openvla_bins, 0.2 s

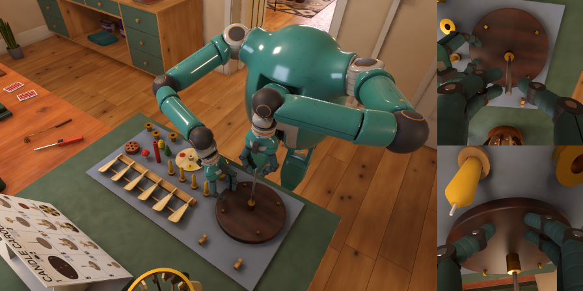R 27 159 989, 34 77 55, 57 -63 53, 35, tips 0 -27 145, 12 25 147, -12 25 147. L 113 70 833, 0 72 69, 84 38 -39, 17, tips 0 18 145, 12 -17 147, -12 -17 146. Base. Camera 850, 0 -72 -69

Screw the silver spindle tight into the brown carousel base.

128 128 128 128 128 128 75 128 128 128 128 128 128 128 128 128 128 128 129 128 128 128 17 128 126 128 128 130 128 128 130 128 128 128 128
